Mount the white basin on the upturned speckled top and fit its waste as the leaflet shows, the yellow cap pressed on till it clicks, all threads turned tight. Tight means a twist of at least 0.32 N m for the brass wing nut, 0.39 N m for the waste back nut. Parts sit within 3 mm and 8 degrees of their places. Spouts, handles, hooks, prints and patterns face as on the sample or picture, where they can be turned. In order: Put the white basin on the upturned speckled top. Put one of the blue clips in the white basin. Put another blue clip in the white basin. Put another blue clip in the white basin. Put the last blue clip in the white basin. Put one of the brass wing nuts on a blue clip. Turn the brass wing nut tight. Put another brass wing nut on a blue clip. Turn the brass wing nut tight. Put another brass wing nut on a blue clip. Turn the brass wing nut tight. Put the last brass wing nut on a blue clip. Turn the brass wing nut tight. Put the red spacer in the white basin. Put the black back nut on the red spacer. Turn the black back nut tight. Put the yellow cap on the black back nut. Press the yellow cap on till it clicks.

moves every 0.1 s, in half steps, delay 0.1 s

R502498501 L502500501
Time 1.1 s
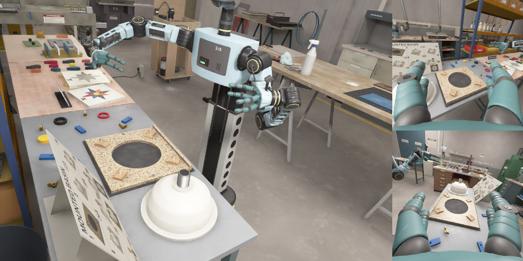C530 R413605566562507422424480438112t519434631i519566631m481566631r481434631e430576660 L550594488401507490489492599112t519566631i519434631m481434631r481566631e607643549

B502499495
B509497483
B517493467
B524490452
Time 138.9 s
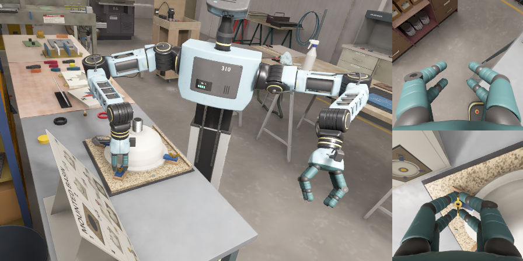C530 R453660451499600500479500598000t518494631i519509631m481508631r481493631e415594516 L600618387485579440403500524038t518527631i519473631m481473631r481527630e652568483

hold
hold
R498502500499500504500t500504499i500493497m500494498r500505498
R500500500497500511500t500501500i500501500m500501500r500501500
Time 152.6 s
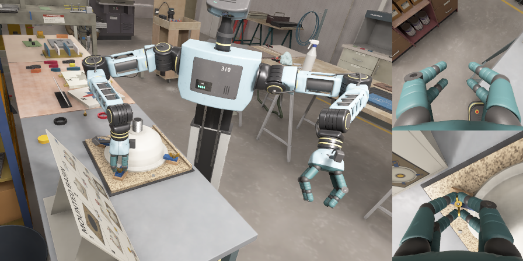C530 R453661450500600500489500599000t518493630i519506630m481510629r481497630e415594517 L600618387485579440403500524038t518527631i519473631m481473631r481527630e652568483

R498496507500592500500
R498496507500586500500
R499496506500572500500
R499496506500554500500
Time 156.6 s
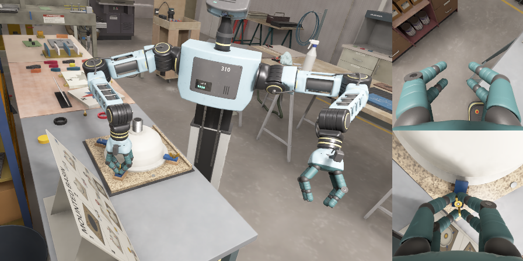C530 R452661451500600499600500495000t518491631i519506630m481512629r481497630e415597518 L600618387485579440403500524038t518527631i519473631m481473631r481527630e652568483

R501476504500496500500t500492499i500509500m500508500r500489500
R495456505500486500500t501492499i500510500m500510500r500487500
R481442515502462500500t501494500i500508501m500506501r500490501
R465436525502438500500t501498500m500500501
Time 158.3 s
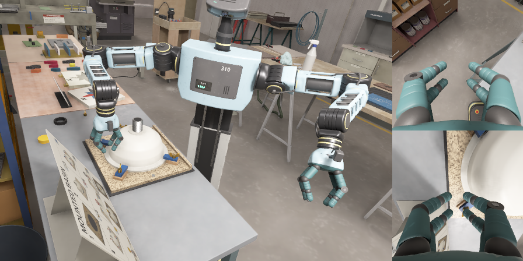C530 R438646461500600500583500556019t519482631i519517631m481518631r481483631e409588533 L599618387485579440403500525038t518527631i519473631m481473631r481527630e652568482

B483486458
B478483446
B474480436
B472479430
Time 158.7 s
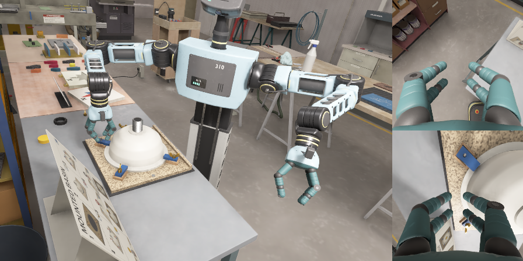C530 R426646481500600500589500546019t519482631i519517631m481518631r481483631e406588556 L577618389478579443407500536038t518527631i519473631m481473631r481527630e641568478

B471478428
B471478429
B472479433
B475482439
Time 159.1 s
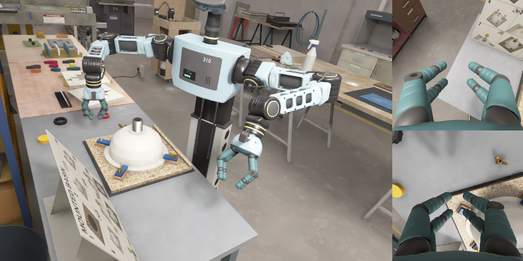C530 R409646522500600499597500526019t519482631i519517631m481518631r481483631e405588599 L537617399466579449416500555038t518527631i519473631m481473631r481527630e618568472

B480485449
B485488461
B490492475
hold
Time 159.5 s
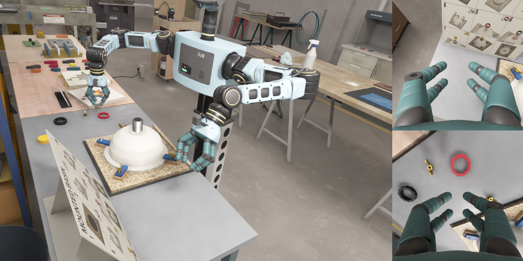C530 R403646554500600499599500510019t519482631i519517631m481518631r481483631e411588629 L510617413459579454426500567038t518527631i519473631m481473631r481527630e601568471

hold
hold
hold
hold
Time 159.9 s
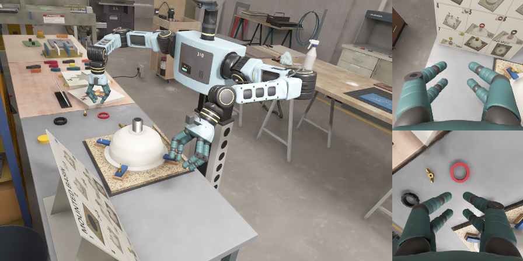C530 R403646556500600500600500509019t519482631i519517631m481518631r481483631e412588633 L507618413458579455427500569038t518527631i519473631m481473631r481527630e599568471

hold
hold
hold
hold
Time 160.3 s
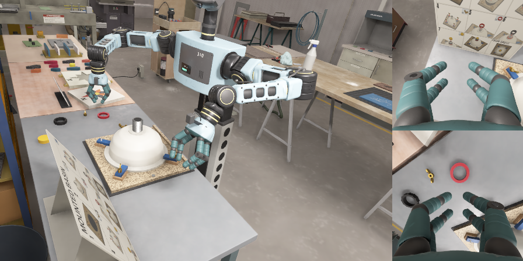C530 R403646557500600499600500509019t519482631i519517631m481518631r481483631e412588633 L507617414458579455427500569038t518527631i519473631m481473631r481527630e600568471

hold
hold
hold
R516502496500486500500
R531504490500470500500
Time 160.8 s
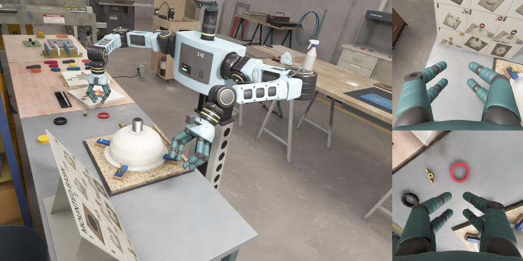C530 R403646556500600500600500509019t519482631i519517631m481518631r481483631e412588633 L507617413458579455427500569038t518527631i519473631m481473631r481527630e600568471

R551510483500450500500
R567514478500436502500
R578520473500424502500
R584524471500418500500
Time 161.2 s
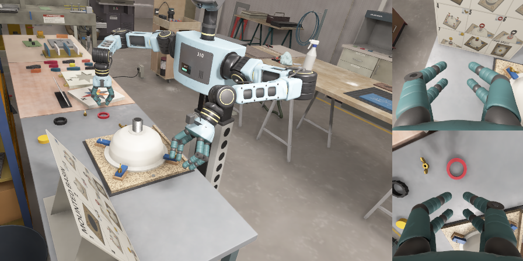C530 R409647554500600500595500531019t519482631i519517631m481518631r481483631e412589631 L507618413458579455427500569038t518527631i519473631m481473631r481527630e600568471

R586528471500414500500
R586532471500414500500
R584536473500414498500
R582536474500416498500
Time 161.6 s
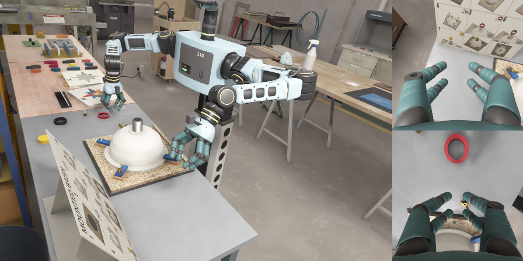C530 R423652549499600500570501571019t519482631i519517631m481518631r481483631e410593624 L507618413458579455427500569038t518527631i519473631m481473631r481527630e600568471

R573536478500422498500
R562534483500432498500e500520457
R545530489500446500500e499512469
R529524493500460500500
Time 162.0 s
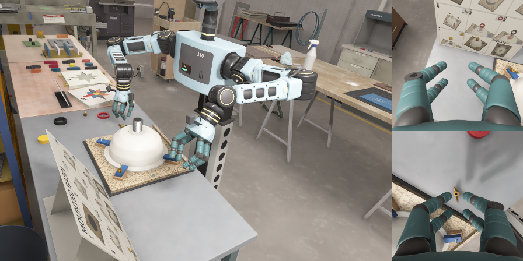C530 R435658544500600500532500595019t519482631i519517631m481518631r481483631e410598616 L507618413458579455427500569038t518527631i519473631m481473631r481527630e600568471

R517514496
hold
R502502501498496499500
hold
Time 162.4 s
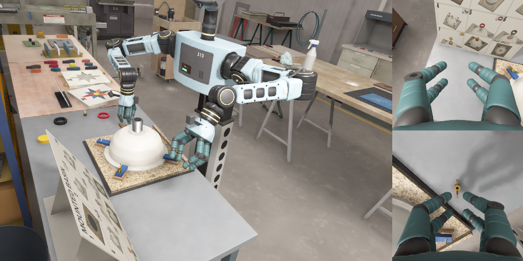C530 R439661543500600500515500599019t519482631i519517631m481518631r481483631e410599613 L507618413458579455427500569038t518527631i519473631m481473631r481527630e600568471

hold
R500498502500500500500
R495504503
R486512503500502502500
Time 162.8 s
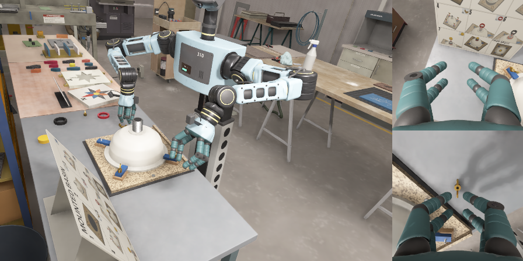C530 R439661543500600500514500599019t519482631i519517631m481518631r481483631e410599614 L507618413458579455427500569038t518527631i519473631m481473631r481527630e600568471

R477520506
R473524507
R475528506500502500500
R484532504
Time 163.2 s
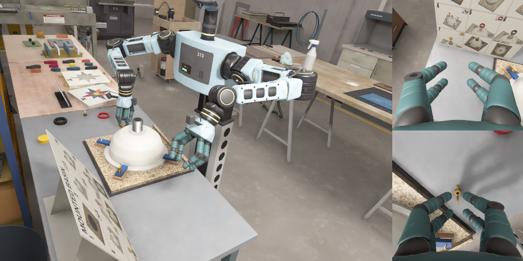C530 R436664543500600500515500599019t519482631i519517631m481518631r481483631e410599615 L507618413458579455427500569038t518527631i519473631m481473631r481527630e600568471

R493530504
R499524502
R500516502r500499500
hold
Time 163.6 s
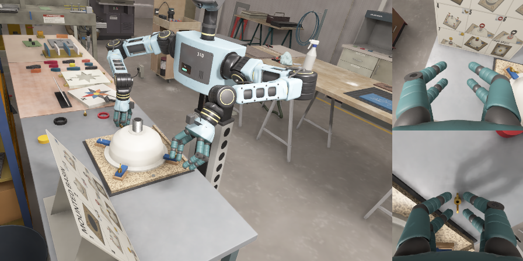C530 R434669544500600500515500599019t519482631i519517631m481518631r481483631e410601615 L507618413458579455427500569038t518527631i519473631m481473631r481527630e600568471

hold
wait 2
R500500502t500504500i500495500m500496500r500504500
R500502502
Rt500504500i500495500m500496500r500504500
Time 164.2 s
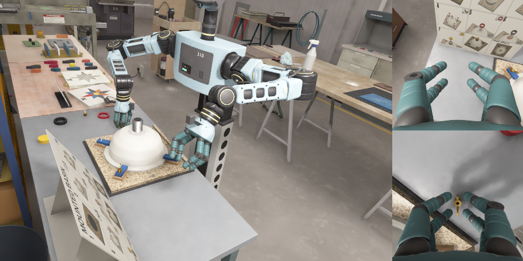C530 R434670544500600500515500599018t519483631i519517631m481517631r481483631e411601615 L507618413458579455427500569038t518527631i519473631m481473631r481527630e600568471

Rt500504500i500495500m500496500r500504500
Rt500504500i500495500m500496500r500504500
Rt500504500i500495500m500496500r500504500
Rt500504500i500495500m500496500r500504500
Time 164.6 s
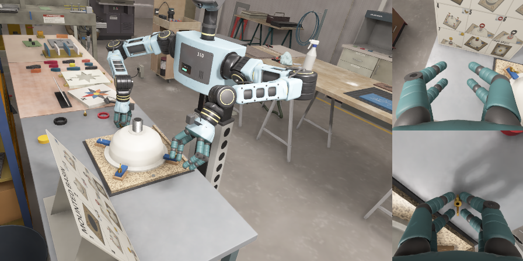C530 R434670544500600500515500599006t519488631i519511631m481512631r481488631e411601615 L507618413458579455427500569038t518527631i519473631m481473631r481527630e600568471

R503496503t500504500i500495500m500496500r500504500
R503484503500492500500t500499500i500500499m500496500r500504500
R504470501500482500500i500500499m500498500r500499500
R514454499500460502500t500504498i500493497m500496498r500504498
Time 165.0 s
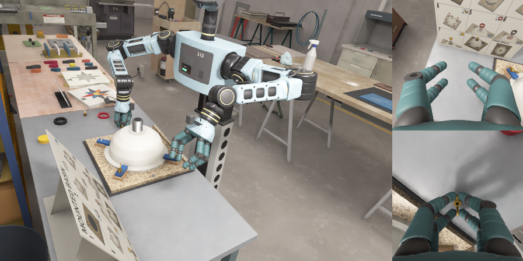C530 R434669544500600500514500599002t519491631i519508632m481509631r481491631e411601615 L507618413458579455427500569038t518527631i519473631m481473631r481527630e600568471

R525446494500438502500t500508497i500488495m500491495r500509495
R539442490500420502500t500510497i500485494m500488494r500513494
R551442488502410501500t500509497
R563446487502406500500
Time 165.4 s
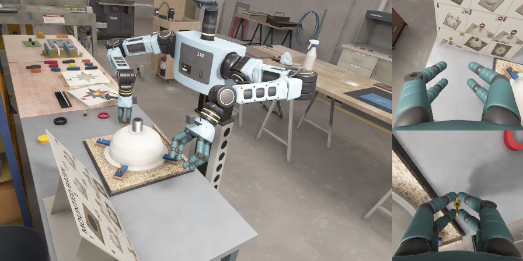C530 R437662543499600500485500599000t519491631i519507631m481507630r481492630e410599613 L507618413458579455427500569038t518527631i519473631m481473631r481527630e600568471

R570452485502404500500t500508496i500486493
R578458483501404498500
R584466481501406498500e503492427
R588476481501406498500
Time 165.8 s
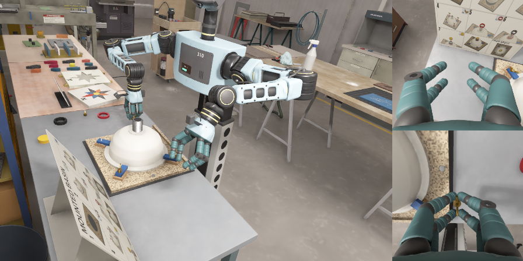C530 R448653540498600500436499577000t519492631i519507631m481507630r481492630e409597605 L507618413458579455427500569038t518527631i519473631m481473631r481527630e600568471

R588486481500408498500
R582496482500414498500
R571504487500424498500
R551508492500440498500
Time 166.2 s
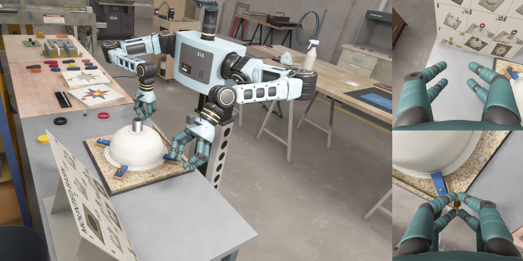C530 R462650536499600500406499535000t519491631i519506631m481507630r481492630e411597592 L507618413458579455427500569038t518527631i519473631m481473631r481527630e600568471

R534510496500454498500
hold
R508504500500486498500
hold
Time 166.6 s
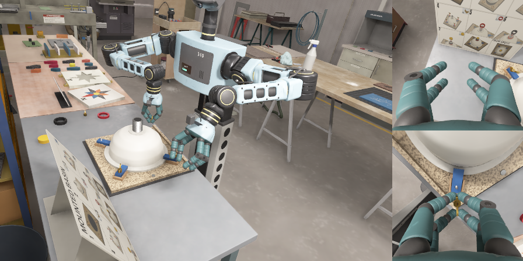C530 R469652534500600500400500506000t519491631i519506631m481507630r481492630e413598586 L507618413458579455427500569038t518527631i519473631m481473631r481527630e600568471

R500500502
hold
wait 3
R499500504
hold
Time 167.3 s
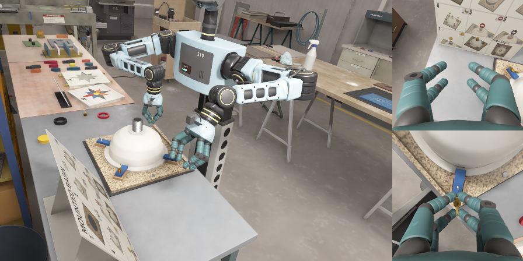C530 R470652534500600500400500503000t519491631i519506631m481507630r481492630e413598586 L507618413458579455427500569038t518527631i519473631m481473631r481527630e600568471

R499500504
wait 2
R499506494
R498514484t500509496i500485492m500490496r500511496
R496520476
R496522476
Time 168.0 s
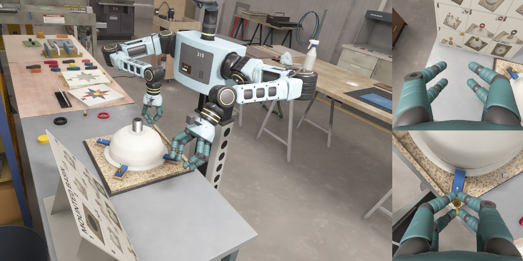C530 R469653533500600500400500503000t519491631i519506631m481507630r481492630e413598585 L507618413458579455427500569038t518527631i519473631m481473631r481527630e600568471

R498522484
R500520492
R500518498
R500514502
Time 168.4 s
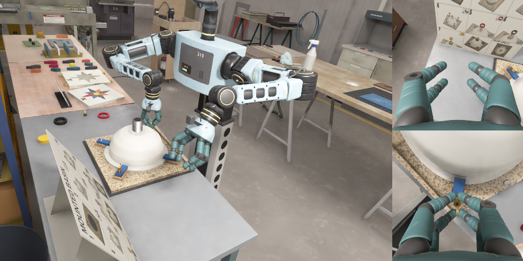C530 R469657530500600501400500504000t519491631i519506631m481508631r481492631e414600583 L507618413458579455427500569038t518527631i519473631m481473631r481527630e600568471

R500512502
R500510502
R500510502
R499508504
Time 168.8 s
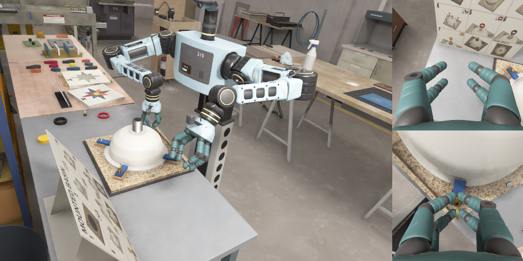C530 R469659530500600500400500503000t519491631i519506631m481508631r481492631e415601583 L507618413458579455427500569038t518527631i519473631m481473631r481527630e600568471

hold
R499504502
hold
hold
R499504504500546500500
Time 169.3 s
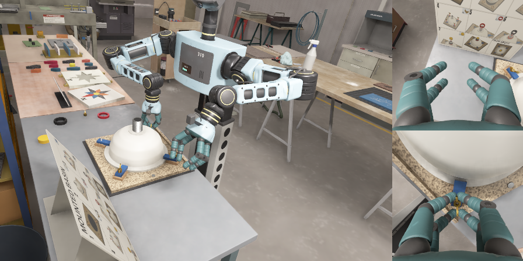C530 R469660530500600500400500503000t519491631i519506631m481507631r481492631e415601583 L507618413458579455427500569038t518527631i519473631m481473631r481527630e600568471

R499504504500590500500
R499502504500626500500
R499502504500640500500
R499502504500644500500
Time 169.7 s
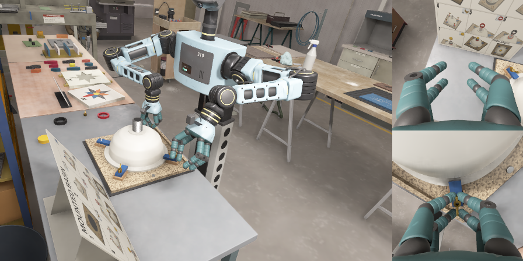C530 R469660530500600500408500540000t519491631i519506631m481507631r481492631e415603584 L507618413458579455427500569038t518527631i519473631m481473631r481527630e600568471

R499502504500638500500
R499502504500600500500
R499502504500556500500
hold
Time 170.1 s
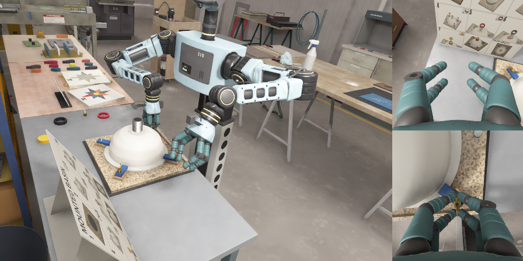C530 R469660530500600500460500591000t519491631i519506631m481507631r481492631e416608586 L507618413458579455427500569038t518527631i519473631m481473631r481527630e600568471

R499502502500508500500
hold
hold
R499502504499502506500t500505498i500493497m500495498r500505498
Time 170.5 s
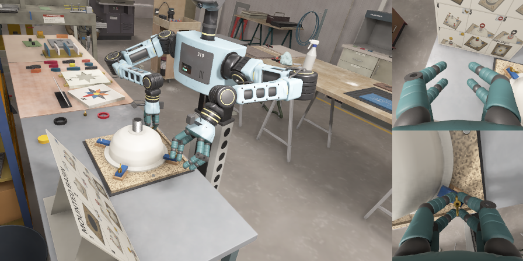C530 R469660530500600500469501595000t519491631i519506631m481507631r481492631e417608586 L507618413458579455427500569038t518527631i519473631m481473631r481527630e600568471

R499500504497500513500t500499500i500499500m500499500r500499500
R501498506494500524500t500498500i500502500m500502500r500498500
R502496508488500534500t500496500i500504500m500505500r500496500
R500494510485500541500t500490500i500513500m500512500r500490500e514486455
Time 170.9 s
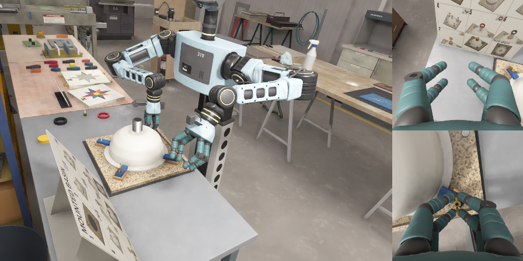C530 R469660530495600498469500595002t519489631i519507631m481508631r481490631e417608584 L507618413458579455427500569038t518527631i519473631m481473631r481527630e600568471

R499492513484500545500t500478499i500522500m500521500r500478499e515468443
R498492515483500549500t500483500m500518500e516450430
R493494514483500549500t500491500m500512500r500488500e523442424
R479496505483500547500e524438430
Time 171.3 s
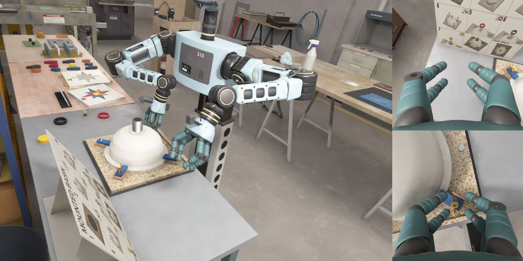C530 R469659531470595490469500595037t519471631i519524631m481525631r481474631e419604576 L507617413458579455427500569038t518527631i519473631m481473631r481527630e600568471

R462496497484500545500e519438444
R446498505489500531500r500501500e502432473
R439500521e485428499
R450500541e474444521
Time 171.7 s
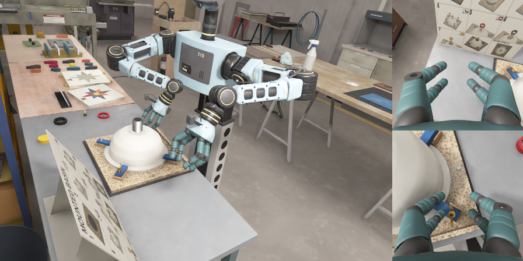C530 R463658531448583482469501595043t519470631i519530631m481529631r481470631e422594566 L507618413458579455427500569038t518527631i519473631m481473631r481527630e600568471

R468498553e476464527
R499498556e493480506
R527498551e515486478
R551498533r500503500e542480444
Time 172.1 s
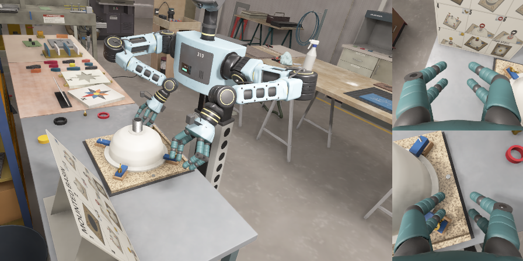C530 R457658538446582481469501595044t519470631i519530631m481529631r481468631e419586569 L507618413458579455427500569038t518527631i519473631m481473631r481527630e600568471

R567498512r500504500e560474426
R567498486e568474426
R555500466e561480440
R532500453e537490466
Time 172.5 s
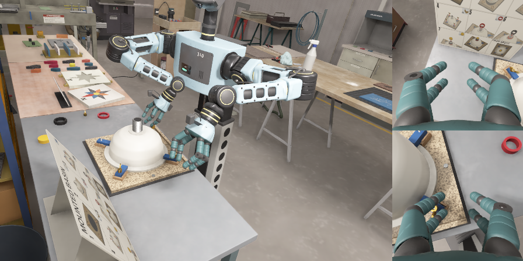C530 R466658541446582481469501595044t519470631i519530631m481529631r481472631e427583559 L507618413458579455427500569038t518527631i519473631m481473631r481527630e600568471

R504502448r500498500e514492488
R473502457r500496500
R450502471
R435502495r500494501
